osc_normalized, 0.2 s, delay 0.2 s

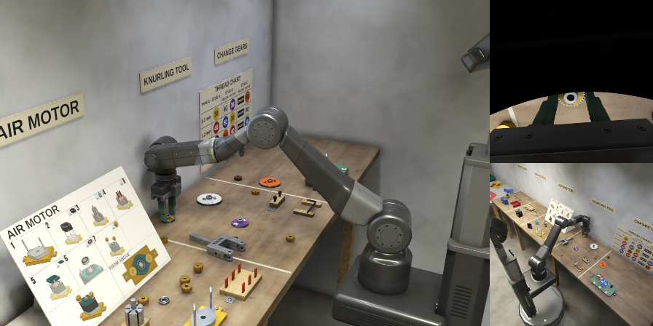R 752 73 21, -1 0 -100, 4 -100 0, 42. Base. Camera -173 1366 836, 42 -83 -37, -89 -45 1

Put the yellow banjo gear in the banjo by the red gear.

[-0.001, -0.003, -0.001, -0.002, -0.010, 0.000, 1.00, 0.000, 0.000, 0.000]
